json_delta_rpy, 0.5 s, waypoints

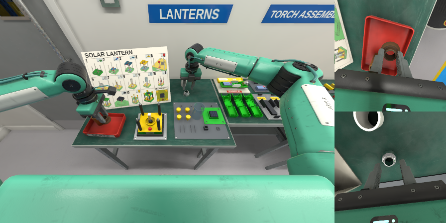R 676 -128 54, 0 0 -100, -1 -100 0, 40. L 418 287 102, 1 0 -100, -100 -1 -1, 27. Base. Head 0 52. Camera 130 1 513, 61 0 -79, 0 -100 0

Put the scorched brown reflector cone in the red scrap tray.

{"right": {"position": {"x": 0.0, "y": -0.3, "z": -0.1}}, "left": {"position": {"x": -1.8, "y": -14.2, "z": -53.8}, "grip": 0.00}}
